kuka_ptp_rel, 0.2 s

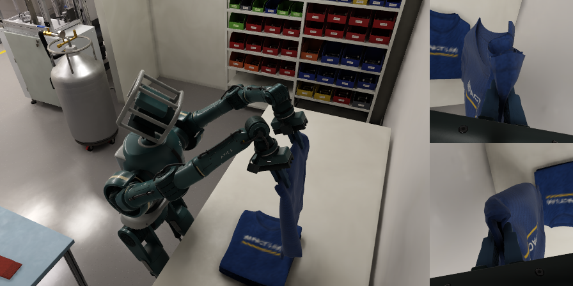R joints 130 9 -93 44 100 -97 -55, 590 -102 1375, 46 1 -89, -89 -1 -46, 9. L joints 129 13 -93 51 99 -97 -51, 584 109 1364, 47 0 -89, 89 1 47, 8. Torso joints 430. Base. Camera 734 -873 2156, -34 70 -63, 91 42 -3

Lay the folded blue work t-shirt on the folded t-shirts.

R: PTP_REL {A1 -0.32, A2 0.96, A3 0.08, A4 2.15, A5 -0.14, A6 0.44, A7 1.16}
R: GRIP(6.5)
L: PTP_REL {A1 -0.37, A2 0.80, A3 0.04, A4 1.87, A5 -0.16, A6 0.44, A7 1.04}
L: GRIP(6.2)
